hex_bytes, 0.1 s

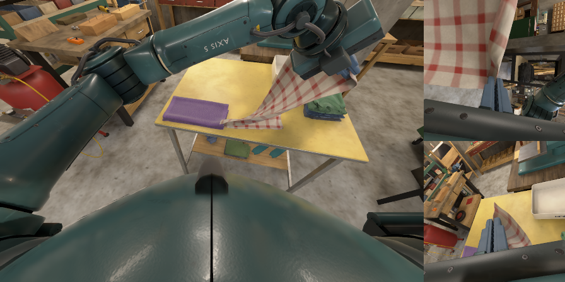R 314 68 551, -29 48 82, 94 31 15, 2. L 284 156 293, 84 52 15, 54 -80 -28, 3. Base. Head 0 54. Camera 1325, 0 81 58, 100 0 0

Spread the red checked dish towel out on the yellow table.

83C77180885A8057E7FFE81D7F77BE7E680B7E1F5C800800800800800
